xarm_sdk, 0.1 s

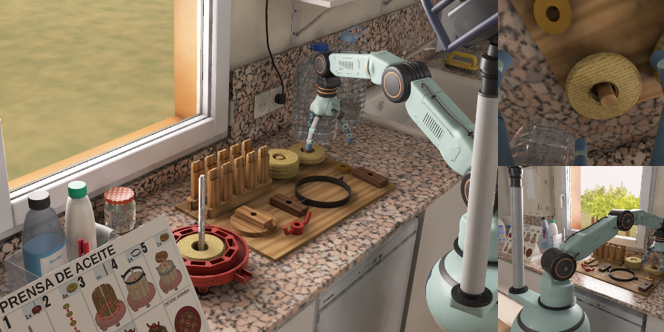R 630 -236 98, 0 0 -100, 83 56 0, 142, tips 0 -86 144, 74 43 144, -74 43 144. Base. Camera -508 1570 1060, 55 -70 -45, -77 -64 4
arm.set_servo_cartesian([629.6, -236.2, 98.3, -179.9, -0.3, 124.2])
arm.set_gripper_position(850)
arm.move_thumb(0.0, -86.0, 144.2)
arm.move_index(74.4, 42.7, 144.1)
arm.move_middle(-74.4, 42.7, 144.1)
base.move(0.0, 0.0, 0.0)

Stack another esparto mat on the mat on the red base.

arm.set_servo_cartesian([631.2, -237.8, 94.0, -180.0, 0.1, 124.2])
arm.move_index(74.5, 42.6, 144.1)
arm.move_middle(-74.5, 42.6, 144.0)
